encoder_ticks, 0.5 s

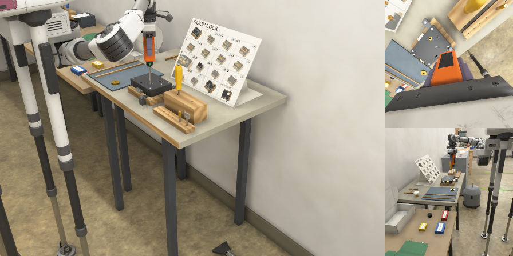R joints 89 106 -63 128 -60 100 74, 544 -110 1114, -2 1 -100, -48 -88 0, 42. Torso joints 666. Base. Camera -291 -1459 1691, 53 68 -51, 79 -62 0
3060,3255,1326,3506,1369,3185,2892,42,666,0,0,2048

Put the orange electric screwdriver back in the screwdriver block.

3176,3301,1321,3357,1375,3228,2992,32,667,0,0,2048
